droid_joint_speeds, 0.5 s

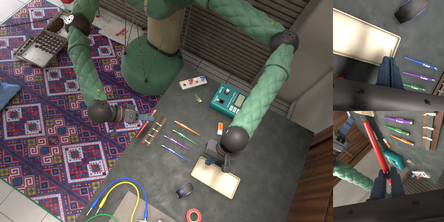R joints 77 -17 -67 46 -57 80 -134, 733 498 169, -60 67 -44, -11 -61 -78, 10. L joints 114 84 -116 85 99 -72 13, 717 793 98, 27 -11 -96, 23 -96 17, 1. Torso joints 507. Camera 1082 733 1102, -40 -19 -90, -57 81 8

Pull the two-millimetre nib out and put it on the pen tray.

[0.00, 0.01, 0.00, 0.01, 0.00, 0.00, 0.00, 1.00, -0.21, -0.11, -0.05, -0.17, -0.18, 0.20, -0.08, 1.00, 0.002]
